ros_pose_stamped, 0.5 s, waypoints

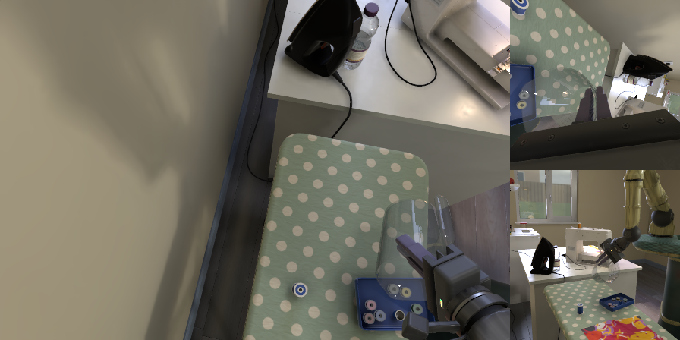R 325 270 200, 69 -19 -70, 70 -7 71, 7. Camera 412 508 727, 28 -19 -94, -55 -84 0
pose: {position: {x: 0.3251, y: 0.2701, z: 0.2000}, orientation: {x: 0.700, y: 0.599, z: 0.217, w: 0.322}}
gripper: {position: 0.0069}

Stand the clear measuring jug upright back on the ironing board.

pose: {position: {x: 0.3991, y: 0.2433, z: 0.2080}, orientation: {x: 0.745, y: 0.622, z: 0.238, w: 0.044}}
gripper: {position: 0.0000}
